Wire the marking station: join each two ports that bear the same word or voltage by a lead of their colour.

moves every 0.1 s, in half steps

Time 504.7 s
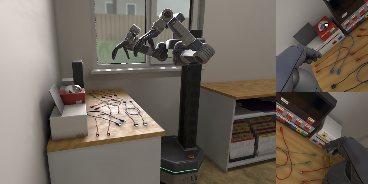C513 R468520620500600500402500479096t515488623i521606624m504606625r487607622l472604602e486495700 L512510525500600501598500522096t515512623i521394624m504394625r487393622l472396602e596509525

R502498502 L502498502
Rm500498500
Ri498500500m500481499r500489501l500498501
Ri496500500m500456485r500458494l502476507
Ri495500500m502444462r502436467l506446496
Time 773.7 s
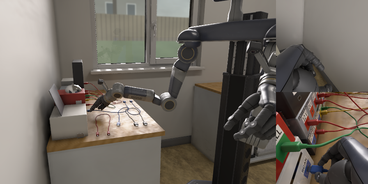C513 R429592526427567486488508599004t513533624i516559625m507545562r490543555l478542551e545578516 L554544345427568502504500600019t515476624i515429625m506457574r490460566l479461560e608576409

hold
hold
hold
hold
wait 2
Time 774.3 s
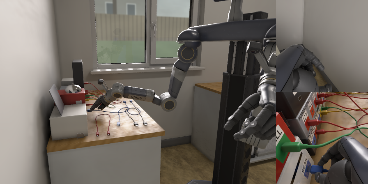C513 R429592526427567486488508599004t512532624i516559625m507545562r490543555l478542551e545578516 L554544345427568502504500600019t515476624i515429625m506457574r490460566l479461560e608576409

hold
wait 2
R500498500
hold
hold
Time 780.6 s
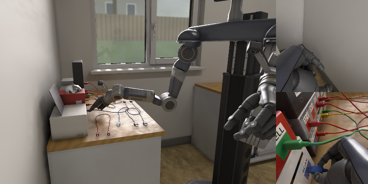C513 R429592526426566490488503599005t514532624i516558625m507545562r490543555l478542551e545578516 L554544346427568502504500600019t515476624i515429625m506457574r490460566l479461560e608576409

hold
hold
hold
hold
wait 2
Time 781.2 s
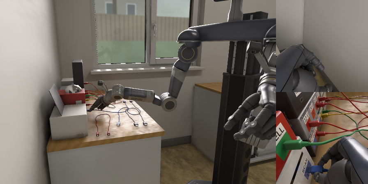C513 R429592526426566490488503599005t515532624i516558625m507545562r490543555l478542551e545578516 L554544346427568502504500600019t515476624i515429625m506457574r490460566l479461560e608576409

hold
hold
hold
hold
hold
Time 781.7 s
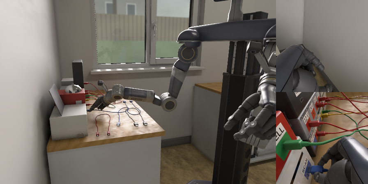C513 R429592526426566490488503599005t515532624i516558625m507545562r490543555l478542551e545578516 L554544346427568502504500600019t515476624i515429625m506457574r490460566l479461560e608576409

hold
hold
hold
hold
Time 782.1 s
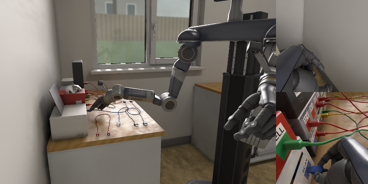C513 R429592526426566490488503599005t515532624i516558625m507545562r490543555l478542551e545578516 L554544346427568502504500600019t515476624i515429625m506457574r490460566l479461560e608576409

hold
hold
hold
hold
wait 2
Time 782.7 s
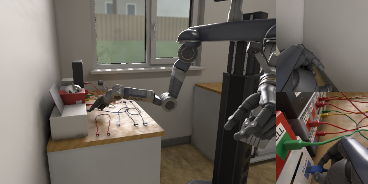C513 R429592526426566490488503599005t515532624i516558625m507545562r490543555l478542551e545578516 L554544346427568502504500600019t515476624i515429625m506457574r490460566l479461560e608576409

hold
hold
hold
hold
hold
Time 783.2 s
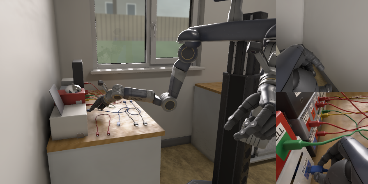C513 R429592526426566490488503599005t515532624i516558625m507545562r490543555l478542551e545578516 L554544346427568502504500600019t515476624i515429625m506457574r490460566l479461560e608576409

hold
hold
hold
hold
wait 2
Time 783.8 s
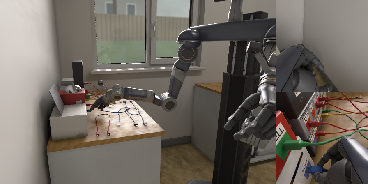C513 R429592526426566490488503599005t515532624i516558625m507545562r490543555l478542551e545578516 L554544346427568502504500600019t515476624i515429625m506457574r490460566l479461560e608576409

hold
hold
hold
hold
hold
